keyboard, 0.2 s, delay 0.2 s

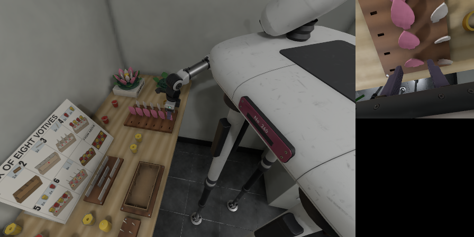R -47 698 677, -13 99 3, 20 0 98, 51. Base. Camera 768, 0 74 67, 100 0 0

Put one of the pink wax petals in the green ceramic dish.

> a1 f8
